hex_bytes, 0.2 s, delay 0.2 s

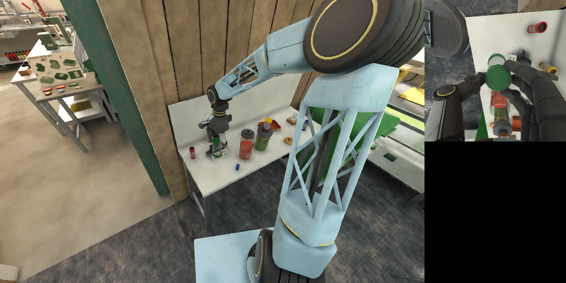R 31 613 603, 0 100 1, -38 -1 92, 47, tips 0 -29 176, 30 25 178, 0 41 178, -30 21 177. Camera 876, 0 71 70, 100 0 0

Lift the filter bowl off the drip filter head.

8187E69288057FABF8CA8800800800800800800800800800800800800
